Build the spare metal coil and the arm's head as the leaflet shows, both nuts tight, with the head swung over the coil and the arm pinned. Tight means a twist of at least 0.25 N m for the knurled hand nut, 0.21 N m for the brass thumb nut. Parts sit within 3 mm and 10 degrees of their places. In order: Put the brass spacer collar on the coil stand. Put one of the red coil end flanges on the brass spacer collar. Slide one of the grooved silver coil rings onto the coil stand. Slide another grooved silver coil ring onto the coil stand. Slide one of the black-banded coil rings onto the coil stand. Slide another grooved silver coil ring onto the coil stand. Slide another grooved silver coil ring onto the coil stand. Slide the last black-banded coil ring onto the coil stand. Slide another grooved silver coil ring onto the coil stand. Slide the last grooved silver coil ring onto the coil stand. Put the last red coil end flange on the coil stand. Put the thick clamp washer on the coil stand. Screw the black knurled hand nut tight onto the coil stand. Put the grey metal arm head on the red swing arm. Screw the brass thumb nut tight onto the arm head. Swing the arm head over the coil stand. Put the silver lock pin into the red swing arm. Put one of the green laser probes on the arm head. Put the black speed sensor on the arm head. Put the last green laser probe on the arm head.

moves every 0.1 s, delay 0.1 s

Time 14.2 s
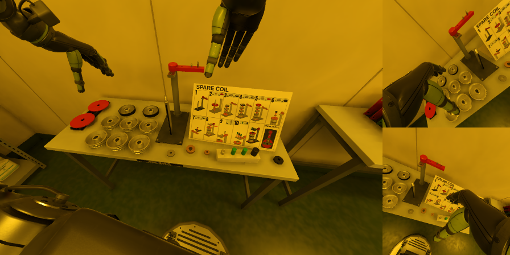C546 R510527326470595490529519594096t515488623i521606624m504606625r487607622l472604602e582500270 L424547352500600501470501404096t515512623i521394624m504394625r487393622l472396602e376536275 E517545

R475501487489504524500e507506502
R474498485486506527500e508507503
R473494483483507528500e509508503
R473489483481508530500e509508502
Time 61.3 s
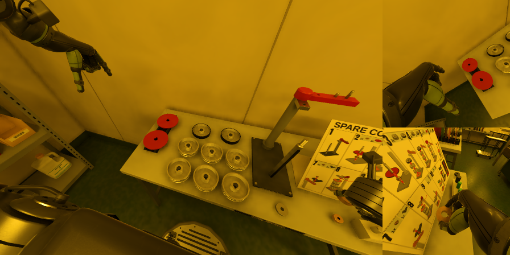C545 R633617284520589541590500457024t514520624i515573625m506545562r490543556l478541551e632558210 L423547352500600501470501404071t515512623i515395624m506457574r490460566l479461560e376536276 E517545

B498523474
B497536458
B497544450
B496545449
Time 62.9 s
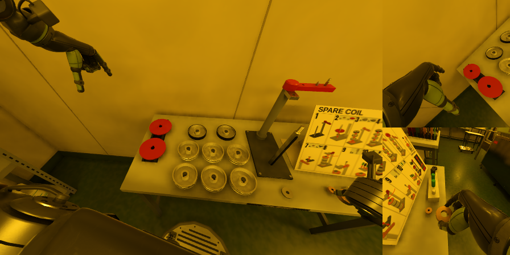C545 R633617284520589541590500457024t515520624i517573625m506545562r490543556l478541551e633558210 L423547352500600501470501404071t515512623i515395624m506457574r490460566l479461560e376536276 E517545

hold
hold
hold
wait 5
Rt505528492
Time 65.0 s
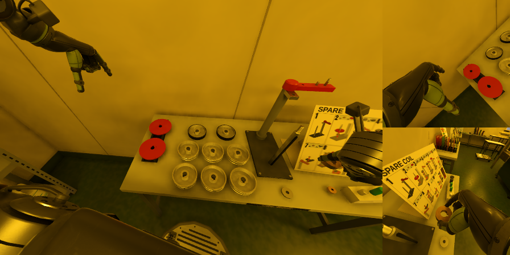C546 R607585304510588546598499481024t517520624i517573625m506545562r490543556l478541551e632550234 L423547352500600501470501404071t515512623i515395624m506457574r490460566l479461560e376536276 E517545

R472463522501491500500e489469528
R474465520500492500500e490474524
R481473515500494500500e490477517
R488482510501496500500e493480508
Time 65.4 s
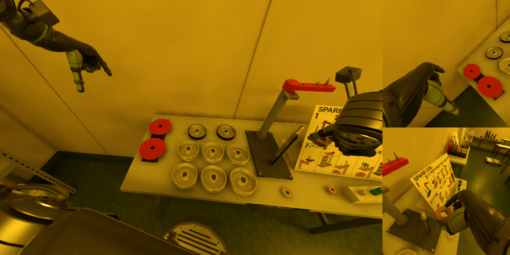C546 R596570313505588547600499493024t517520624i517573625m506545562r490543556l478541551e627537245 L423547352500600501470501404071t515512623i515395624m506457574r490460566l479461560e376536275 E517545

R494490504e496487503
Re499496501
hold
hold
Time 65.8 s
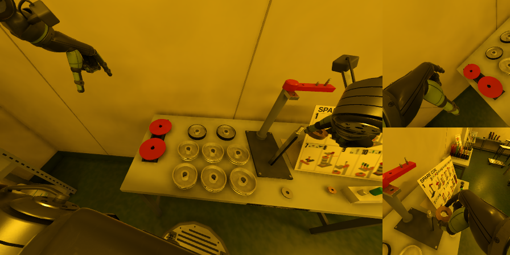C546 R594568314504588548600499494024t517520624i517573625m506545562r490543556l478541551e626535246 L423547352500600501470501404071t515512623i515395624m506457574r490460566l479461560e376536276 E517545

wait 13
Rt502528492
hold
hold
hold
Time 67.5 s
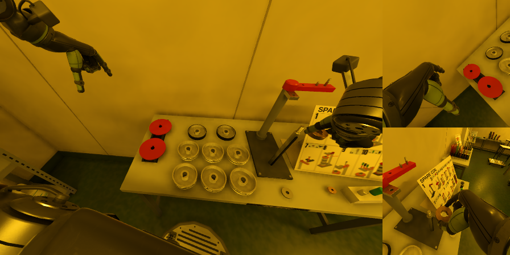C546 R594569314504588548600499494024t517520624i517573625m506545562r490543556l478541551e626535246 L423547352500600501470501404071t515512623i515395624m506457574r490460566l479461560e376536275 E517545

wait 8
R501499512499500500500e495492506
R502500525498500500500e490483512
R502502529497501500500e488483515
R502507526e490493516
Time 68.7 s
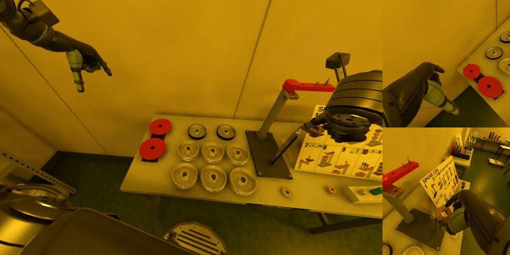C546 R595569321504589546600499494024t517520624i517573625m506545562r490543556l478541551e622529251 L423547352500600501470501404071t515512623i515395624m506457574r490460566l479461560e376536276 E517545

R502515515499501500500e496503511
R501520504
R501520498
R501516498
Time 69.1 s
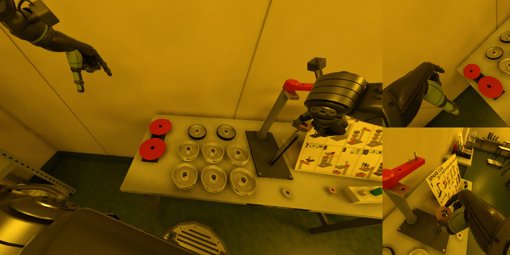C546 R595576327505590544600498493024t517520624i517573625m506545562r490543556l478541551e621532254 L423547352500600501470501404071t515512623i515395624m506457574r490460566l479461560e376536275 E517545

R501513498
R500512498
R500513498
R501517499
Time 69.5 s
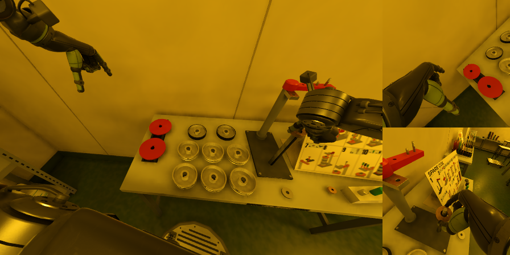C546 R595583327505590544600498493024t517520624i517573625m506545562r490543556l478541551e622535255 L423547352500600501470501404071t515512623i515395624m506457574r490460566l479461560e376536275 E517545

R500527499500500501500e501510503
R500536499e500513505
R500542499e501522506
R500546498
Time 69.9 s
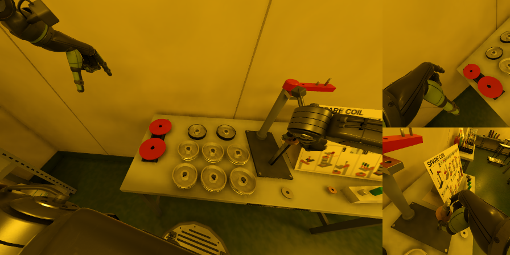C546 R595596327504590544600499493024t516520624i517573625m506545562r490543556l478541551e622542257 L423547352500600501470501404071t515512623i515395624m506457574r490460566l479461560e376535275 E517545

R500547498
R500546499
R500545499e497521508
R500543498
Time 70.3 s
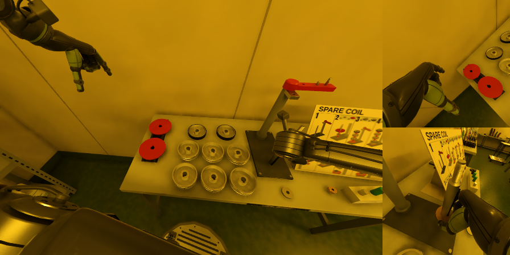C546 R595618327504590544600499493024t517520624i517573625m506545562r490543556l478541551e621553261 L423547352500600501470501404071t515512623i515395624m506457574r490460566l479461560e376535275 E517545

R500535498
R500527499e498525500
R500517499e500521497
R501509498e500513497
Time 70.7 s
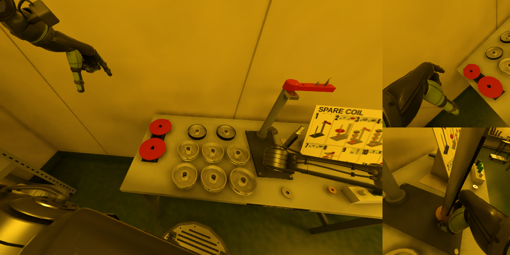C546 R595633327504590544600499493024t517520624i517573625m506545562r490543556l478541551e620563261 L423547352500600501470501404071t515512623i515395624m506457574r490460566l479461560e376536275 E517545

R501503499
hold
hold
hold
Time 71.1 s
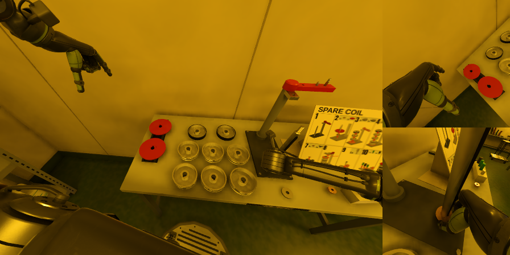C546 R595635327504590544600499493024t517520624i517573625m506545562r490543556l478541551e620564261 L423547352500600501470501404071t515512623i515395624m506457574r490460566l479461560e376536275 E517545

hold
hold
R501498498
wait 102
Rt502517496i501483496 L505505498500496500500t500491502i500515502
Rt500503500i500497500 L509513497500491500500t500488502i500517502
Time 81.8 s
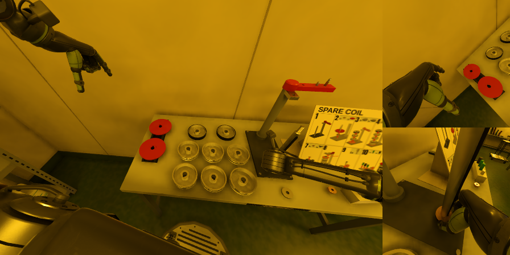C546 R595635327504590544600499493024t517520624i517573625m506545562r490543556l478541551e620564261 L424549352500600500473500404068t515511623i515398625m506457574r490460566l479461560e376536275 E517545

R500498499t500498500i500502500 L512520496500486500500t500488501i500515501
R500496498t500496500i501504500 L515524495500483500500t500489500i500504500
R500488494t500492500i501508500m500500502r500499501l500499501 L516526495500483501500t500496500
R500480488t499490500i499509500m500499506r500499502l501498503 L516526496500483501500t500492501i501511500m500500499r500500499l500500499
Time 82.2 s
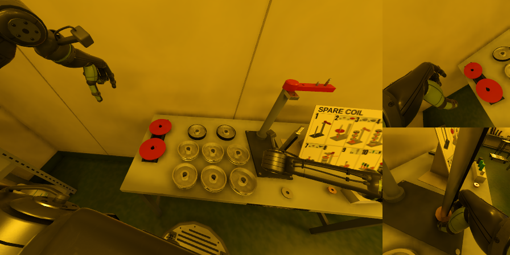C546 R595633326504590544600499493031t517516624i517578626m506545563r490543556l478541551e621563260 L430559350500600500496500400047t515496625i515411626m506457574r490460566l479461560e376536276 E517545

R499477474t498494500i498506500m500499509r500498506l500498505 L516526496501482500500t500497500i500502500m500499500r500500499l500501500
R499477463500499500500i498502500m500499507r500499504 L516526495501482500500t500490500i500509500m500500499l500500499
R499478473500497500500m500500506e511488481 L516526495500482500500t501475496i502522496m500500497r500500497l500500498
R500480490500495500500r500498503l500501503e507487488 L516526496500482500500t500501500i500501500m500500501r500500501l500499500
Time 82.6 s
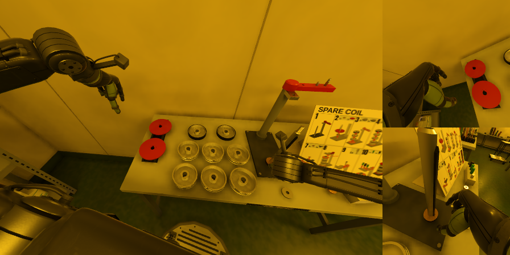C545 R595623314503589545600499495039t515510624i515584626m506543572r490541561l478539556e626559252 L437572349500600500523500403029t515485625i516424625m506457573r490460565l479461559e380526279 E517545

R500488499499496500500r500498503e504491494 L516526497501482500500t500508500i500489500m500500501l500500501
Rt500501500m500500501r500499503l501500502 L515527497501482500500r500500502
R500499500r500500502l501500501 L515526497500483500500
L515526497500483499500
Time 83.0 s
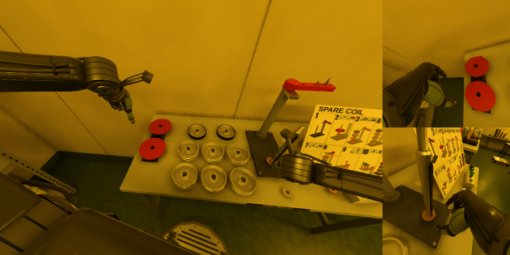C546 R595619314502590544600499498039t515510624i515584626m506543574r490539564l479540558e626556250 L443584347499600500547501412042t515492625i515414625m506457574r490460566l478461560e392513288 E517545

Rr500501501l500500501 L516527496501482499500
Rr500501501 L515527496501482500500
Rr500501501l500499501 L515526496500483500500e531501533
L514526497500483499500e526513533
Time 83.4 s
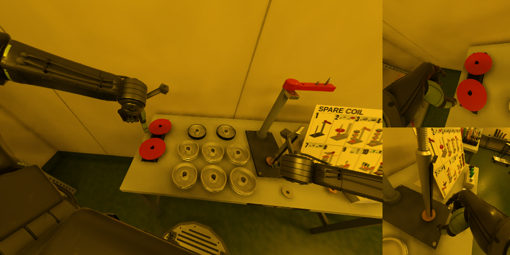C546 R594620314502590544600499498038t515510624i515584626m506543574r490540566l478540559e626556251 L450596346499600500569501428043t515493625i515413625m506457574r490460566l478461560e406510302 E517545

L514528497500482499500e524518532
L513528496500482500500e524523530
L513527496500483500500e525521526
L512528496500483500500e527518523
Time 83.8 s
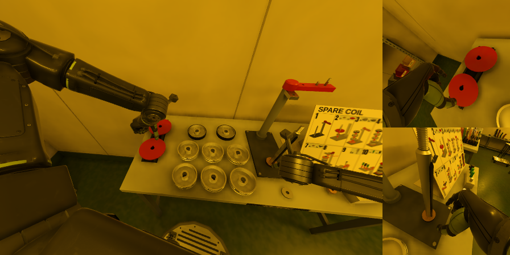C546 R594620314502590544600499498038t515510624i515584626m506543574r490540566l478539560e626556250 L456609344499600500586500449043t515493625i515413625m506457574r490460566l478461560e418519315 E517545

L510532497501486500500e525519520
L507535498501489499500
L503530499500494499500
L500521499500498500500
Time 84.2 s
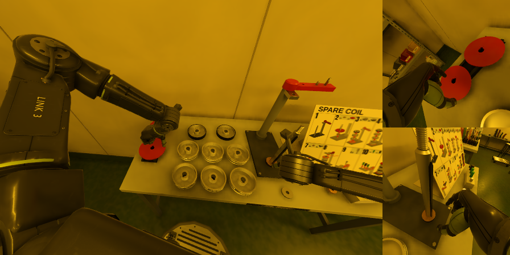C546 R594620314502590544600499498038t515510624i515584626m506543574r490540566l478539560e626556250 L459624344500600500593500465043t515493625i515413625m506457574r490460566l478461560e427527323 E517545

L500510499
hold
hold
L499499499
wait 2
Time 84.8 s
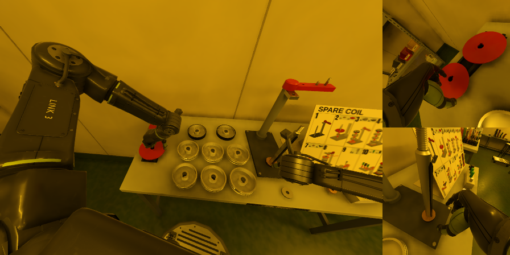C546 R594620314502590544600499498038t515510624i515584626m506543574r490540566l478539560e626556250 L460627344500600500594500465043t515493625i515413625m506457574r490460566l478461560e428529324 E517545

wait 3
R499499500 L499498499
hold
hold
R499499499
hold
L500500499
L500506499
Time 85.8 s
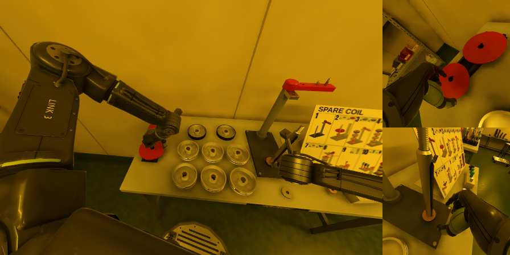C546 R594620314502590544600499498038t515510624i515584626m506543574r490540566l478539560e626556251 L459627344500600500594500465043t515493625i515413625m506457574r490460566l478461560e428529323 E517545

L499507499500500499500
L499504499
hold
hold
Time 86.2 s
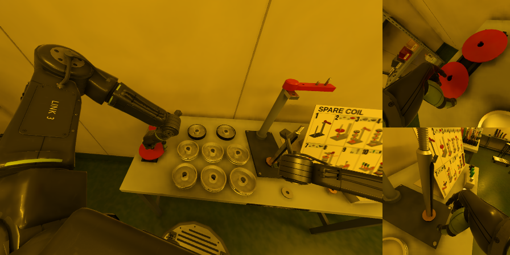C546 R594620314502590544600499499038t515510624i515584626m506543574r490540566l478539560e626556251 L459629343500600500594500465043t515493625i515413625m506457574r490460566l478461560e428530324 E517545

hold
R500498499 L500498500
Re501503498 Le501499499
Re501506498 Le499501497
Re501508498 Le496505495
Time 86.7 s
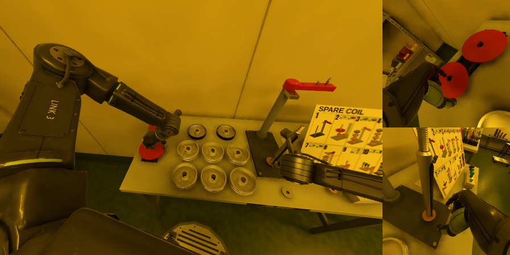C546 R594618314502590544600499498038t515510624i515584626m506543574r490540566l478539560e626556250 L459627344500600500594500465043t515493625i515413625m506457574r490460566l478461560e428529323 E517545

Re501508497 Le495506495
Re501509497 Le495507495
Re501509498 Le495507495
Re501508498 Le496507495
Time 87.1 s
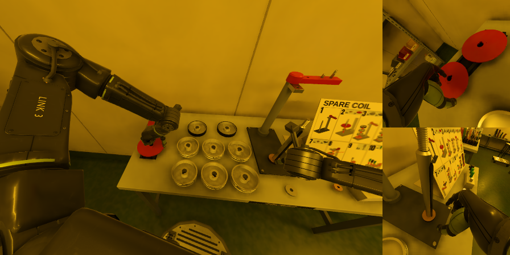C546 R594611314502590544600499499038t515510624i515584626m506543574r490540566l478539560e627552249 L459621344500600500594500465043t515493625i515413625m506457574r490460566l478461560e426524322 E517545

R500499500e501506498 L500499499e497505496
hold
hold
hold
